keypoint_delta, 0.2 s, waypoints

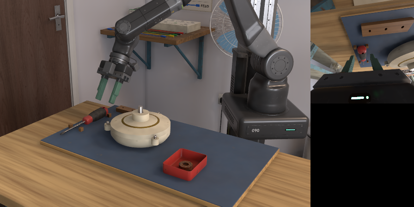R -162 454 1231, -31 84 -44, 82 0 -57, 48. Camera 529, 0 36 93, 100 -1 0

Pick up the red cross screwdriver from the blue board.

R492529488493490490493491490
